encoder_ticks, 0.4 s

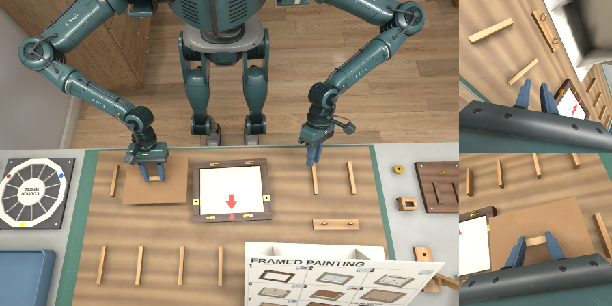R joints 76 51 -101 111 38 -61 -103, 516 -209 84, 57 1 -82, 2 -100 0, 39. L joints 43 69 -64 123 34 -62 -74, 468 289 104, 61 -1 -79, 55 -72 43, 20. Torso joints 427. Base. Camera 746 76 923, -35 -5 -94, -1 100 -5
2915,2630,901,3316,2480,1354,872,39,2536,2834,1323,3450,2439,1346,1203,20,427,0,0,2048

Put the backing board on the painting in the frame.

2906,2438,927,3251,2475,1251,944,29,2536,2835,1323,3451,2439,1346,1203,20,427,0,0,2048
